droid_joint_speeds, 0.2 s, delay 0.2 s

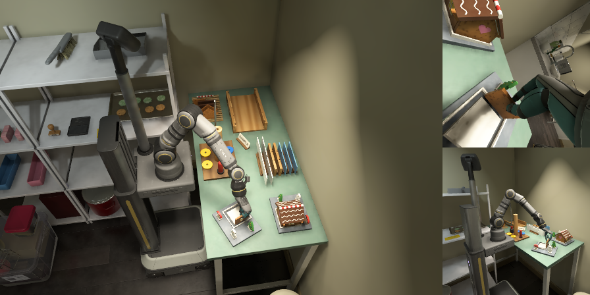R joints 4 25 -34 116 -45 24 70, 372 -315 932, -21 -9 -97, 38 -93 1, 0, tips 13 31 104, 14 47 105, 5 37 56. Torso joints 571. Base. Camera 176 -985 2243, 10 64 -77, 99 -17 -1

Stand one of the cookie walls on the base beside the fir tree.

[-0.10, 0.07, -0.10, 0.05, -0.11, -0.11, 0.18, 1.00, 0.000, 0.000, 0.000, 0.000, 0.000, 0.000, 0.000, 0.000, 0.000, 0.000, 0.000, 0.000, 0.00]
